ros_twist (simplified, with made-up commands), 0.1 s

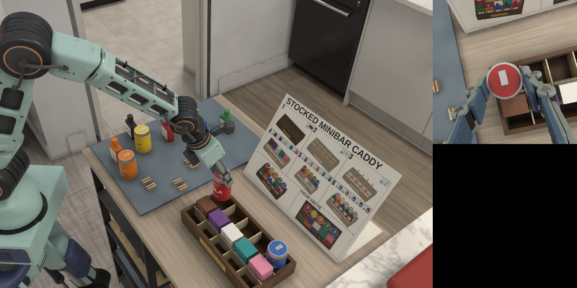R 541 155 1050, 32 25 -91, 62 -79 1, 49. Base. Camera 541 -671 1909, -1 74 -67, 100 4 2

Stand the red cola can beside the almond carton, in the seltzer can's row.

twist: {linear: {x: 0.005, y: 0.001, z: -0.135}, angular: {x: 0.00, y: 0.00, z: 0.00}}
gripper: {position: 0.039}
cmd_vel: {linear: {x: 0.000, y: 0.000}, angular: {z: 0.00}}
